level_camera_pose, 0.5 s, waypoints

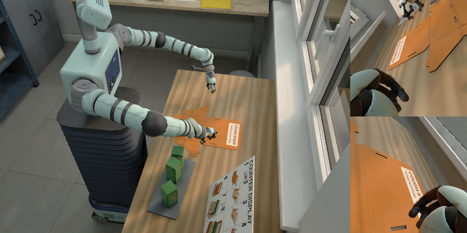R 141 1125 932, 9 100 5, 87 -10 48, 19, tips 14 17 92, 14 62 92, 5 37 61. L 182 1123 1301, 3 99 -10, -37 10 92, 18, tips 13 -18 93, 14 -60 92, 5 -37 61. Base. Camera 1161, -1 71 70, 100 2 0
R535781483509600505587490548019t500500500i500500500m500500500 L546781575503599490463510592018t500500500i500500500m500500500 B500500500

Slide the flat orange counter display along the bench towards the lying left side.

R535785483509600505587490548031t499492498i499508499m500500502 L546782575504599490463510592031t499509498i499491499m500500502
